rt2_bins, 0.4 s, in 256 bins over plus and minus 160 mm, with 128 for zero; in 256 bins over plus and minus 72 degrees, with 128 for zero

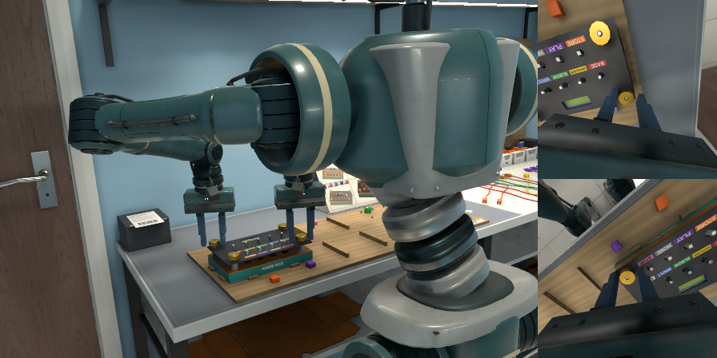R 342 25 71, 0 1 -100, 36 93 1, 33. L 436 206 73, 0 1 -100, 47 88 1, 33. Base. Camera -488 539 448, 86 -45 -24, -48 -88 -6

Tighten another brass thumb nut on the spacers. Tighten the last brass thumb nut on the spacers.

0 127 128 128 127 128 217 178 128 128 128 127 128 217 178 128 128 128
